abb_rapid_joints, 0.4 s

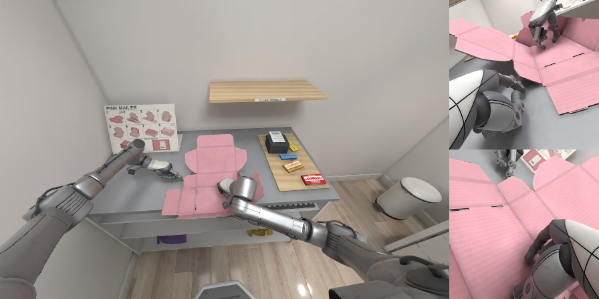R joints 21 29 -55 116 10 -72 42, 520 -57 7, 0 1 -100, 89 46 0, 23, tips 15 23 122, 17 78 123, 7 47 80, -11 43 71. L joints 48 37 -43 55 108 -78 -69, 651 227 1, -24 -20 -95, -13 98 -17, 0, tips 27 -85 102, 31 -119 131, 5 -44 70, -11 -41 63. Torso joints 776. Base. Head -7 42. Camera 136 -9 681, 73 -9 -68, -12 -99 0
T_ROB_R: MoveAbsJ [21.5,29.1,-55.5,116.1,10.0,-72.0,42.3], vmax, fine, tool0;
T_ROB_R: g_MoveTo 23.4;
T_ROB_R: Set_thumb [15.1,22.9,122.5];
T_ROB_R: Set_index [16.9,77.8,123.4];
T_ROB_R: Set_middle [6.7,47.2,80.1];
T_ROB_R: Set_ring [-11.0,43.3,71.2];
T_ROB_L: MoveAbsJ [47.9,36.7,-42.7,55.3,107.8,-77.7,-69.4], vmax, fine, tool0;
T_ROB_L: g_MoveTo 0.0;
T_ROB_L: Set_thumb [27.2,-85.4,101.8];
T_ROB_L: Set_index [31.3,-118.7,131.1];
T_ROB_L: Set_middle [5.4,-44.0,69.7];
T_ROB_L: Set_ring [-10.9,-41.1,63.0];
Set_torso [776.0];
Set_base [0.0,0.0,0.0];
Set_head [-6.9,42.3];

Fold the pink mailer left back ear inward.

T_ROB_R: MoveAbsJ [21.3,29.0,-55.8,115.2,10.1,-71.6,42.2], vmax, fine, tool0;
T_ROB_R: g_MoveTo 25.5;
T_ROB_R: Set_thumb [15.1,22.5,123.5];
T_ROB_R: Set_index [15.9,81.8,125.5];
T_ROB_R: Set_middle [6.6,46.8,81.0];
T_ROB_R: Set_ring [-10.8,43.4,71.7];
T_ROB_L: MoveAbsJ [41.3,46.2,-44.9,84.0,103.4,-66.0,-54.7], vmax, fine, tool0;
T_ROB_L: Set_thumb [27.1,-85.3,101.8];
T_ROB_L: Set_middle [5.5,-43.9,68.9];
Set_base [0.1,0.0,0.0];
Set_head [-6.7,42.4];
